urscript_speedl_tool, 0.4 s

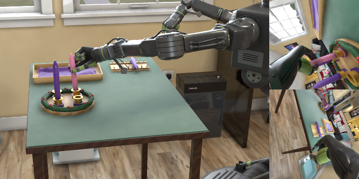R 193 619 2252, -19 97 15, -62 0 -78, 5, tips 15 32 124, 16 61 125, 6 44 74, -10 40 66, -22 39 60. L -244 584 1653, -81 43 -40, 44 0 -90, 13, tips 15 -33 124, 23 -62 125, 7 -60 125, -10 -43 56, -22 -42 51. Base. Camera 720, 0 38 93, 100 -1 0

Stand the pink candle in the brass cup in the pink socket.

speedl(in_tool([0.000, 0.000, 0.000, 0.00, 0.00, 0.00]), a=5) # right
rq_move(241) # right
set_thumb([0.000, 0.000, 0.000]) # right
set_index([0.000, 0.000, 0.000]) # right
set_middle([0.000, 0.000, 0.000]) # right
set_ring([0.000, 0.000, 0.000]) # right
set_little([0.000, 0.000, 0.000]) # right
speedl(in_tool([0.021, 0.013, -0.022, 0.05, -0.26, -0.10]), a=5) # left
rq_move(255) # left
set_thumb([0.000, 0.005, 0.002]) # left
set_index([0.000, -0.003, 0.000]) # left
set_middle([-0.001, -0.003, 0.003]) # left
set_ring([0.000, 0.000, 0.000]) # left
set_little([0.000, 0.000, 0.000]) # left
set_base([0.000, 0.000, 0.000])
